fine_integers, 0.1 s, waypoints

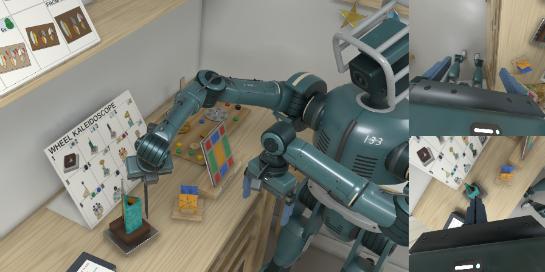R 554 -325 315, -24 -47 -85, -89 46 0, 1. L 415 -31 341, 0 0 -100, 0 -100 0, 110. Base. Camera 1119 415 1145, -58 -55 -60, -72 69 6
55363,-32517,31481,13689,-22582,3891,135,41519,-3103,34088,-31415,7,-4,11000,0,0,0

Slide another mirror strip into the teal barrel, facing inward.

56282,-36895,31169,13048,-21552,4640,48,41512,-3150,34069,-31416,6,-6,11000,4,27,-3
